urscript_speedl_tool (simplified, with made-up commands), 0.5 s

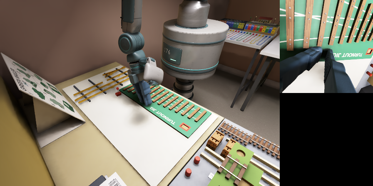R 23 418 491, 24 92 -30, 56 -38 -73, 12. Base. Camera 1126, -1 60 80, 100 2 0

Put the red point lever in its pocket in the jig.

speedl(in_tool([-0.001, 0.010, -0.029, 0.01, 0.01, -0.03]), a=5)
rq_move(220)
set_base([0.000, 0.000, 0.000])
